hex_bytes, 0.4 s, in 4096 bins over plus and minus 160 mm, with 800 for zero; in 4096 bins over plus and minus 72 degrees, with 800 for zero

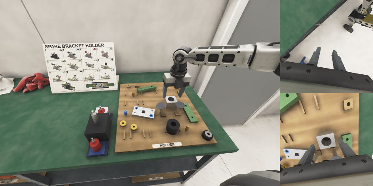R 167 368 419, 0 100 0, 100 0 8, 72. L -495 279 2, 0 100 0, 69 0 -73, 36. Base. Head -20 40. Camera 1256, 0 65 76, 100 0 0

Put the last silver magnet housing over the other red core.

7FE8058B2800800800576800800800800800800AC6800800800800800
